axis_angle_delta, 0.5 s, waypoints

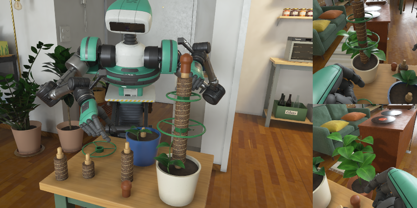R 646 -29 176, 8 65 -75, 99 -12 0, 42, tips 15 8 124, 15 86 126, 6 43 74, -10 40 66, -22 39 60. L 448 223 280, 7 -50 -86, -99 -13 -1, 49, tips 15 -3 124, 15 -91 125, 6 -44 74, -10 -40 66, -21 -39 60. Base. Camera 1390 81 516, -95 5 -30, 4 100 4

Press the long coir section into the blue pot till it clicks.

right position: 0.2 0.7 -0.5; gripper: 4.1; thumb: 0.0 0.2 0.0; index: 0.0 0.0 0.0; middle: 0.0 0.0 0.0; ring: -0.1 0.0 0.0; little: 0.0 0.0 0.0
left position: -0.5 0.1 -0.3; rotation: 0.70 -0.05 -0.71 0.7; gripper: 4.9; thumb: 0.0 0.0 0.0; index: 0.0 0.0 0.0; middle: 0.0 0.0 0.0; little: 0.0 0.0 0.0
base: 0.0 0.0 0.0
